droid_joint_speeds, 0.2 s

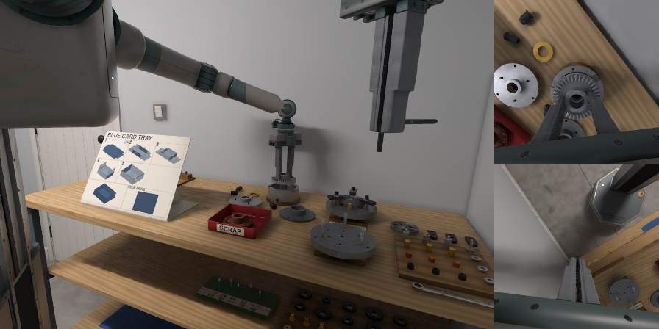R joints 115 71 -104 132 -78 92 -123, 426 -358 370, 0 0 -100, -6 100 0, 4. L joints 79 42 -100 69 89 -71 -50, 704 379 108, 0 0 -100, 98 20 0, 44. Torso joints 897. Base. Camera 167 -599 390, 35 91 -21, 93 -36 1

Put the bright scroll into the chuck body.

[0.00, 0.00, 0.00, 0.00, 0.00, 0.00, 0.00, 1.00, -0.01, -0.01, 0.00, -0.02, 0.00, 0.00, -0.01, 0.74, 0.000, 0.000, 0.000, 0.00]
